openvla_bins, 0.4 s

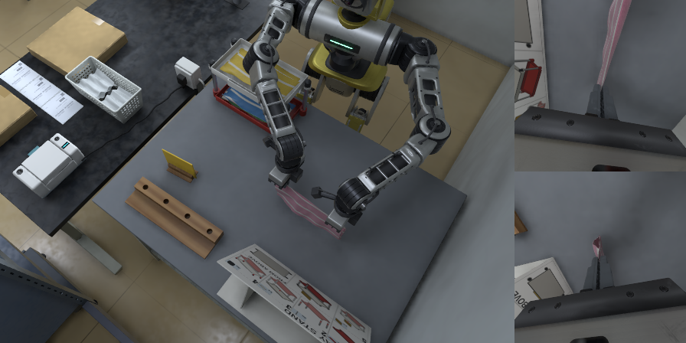R 83 34 1202, 0 45 89, 62 -70 36, 2. L 233 145 1146, 1 44 90, 62 -71 34, 3. Base. Camera 1236, -1 -45 -89

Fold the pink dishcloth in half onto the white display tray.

127 121 122 128 127 126 0 127 119 122 127 129 126 12 128 128 128
